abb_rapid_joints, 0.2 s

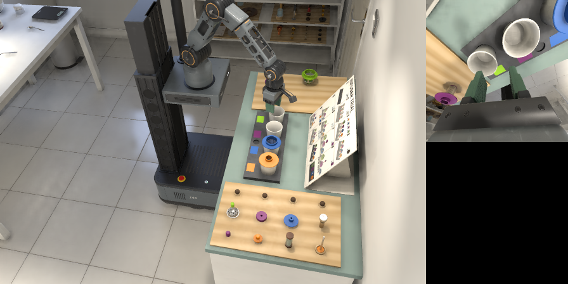R joints 25 24 110 -1 45 -1, 446 -185 138, 0 -1 -100, -40 -92 1, 45. Torso joints 480. Base. Camera 541 -1440 1268, -20 65 -73, 97 22 -8
MoveAbsJ [25.2,24.2,110.1,-1.1,45.5,-0.9], vmax, fine, tool0;
g_MoveTo 44.9;
Set_torso [480.0];
Set_base [0.0,0.0,0.0];

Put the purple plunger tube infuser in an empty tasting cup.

MoveAbsJ [19.1,21.1,115.3,-0.2,43.4,2.6], vmax, fine, tool0;
Set_base [0.1,0.0,0.0];
